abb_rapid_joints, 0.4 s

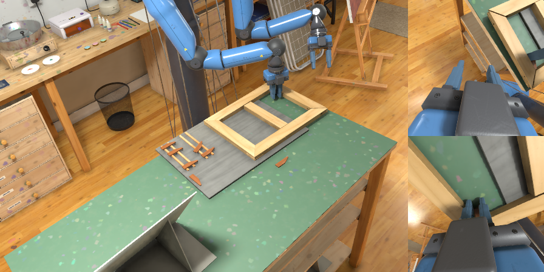R joints -51 16 84 0 -101 69, 370 137 27, 0 0 -100, -32 -95 0, 18. L joints 44 -5 115 38 -99 -70, 419 355 95, 50 -35 -79, -58 -82 0, 55. Torso joints 722. Base. Camera 1387 -829 1028, -66 38 -65, 58 81 -11
T_ROB_R: MoveAbsJ [-50.7,16.3,84.3,-0.3,-100.6,69.3], vmax, fine, tool0;
T_ROB_R: g_MoveTo 17.7;
T_ROB_L: MoveAbsJ [43.9,-5.4,114.7,37.6,-98.7,-69.7], vmax, fine, tool0;
T_ROB_L: g_MoveTo 54.7;
Set_torso [721.7];
Set_base [0.0,0.0,0.0];

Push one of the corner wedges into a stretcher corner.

T_ROB_R: MoveAbsJ [-51.1,16.2,84.4,-0.3,-100.5,69.3], vmax, fine, tool0;
T_ROB_R: g_MoveTo 16.5;
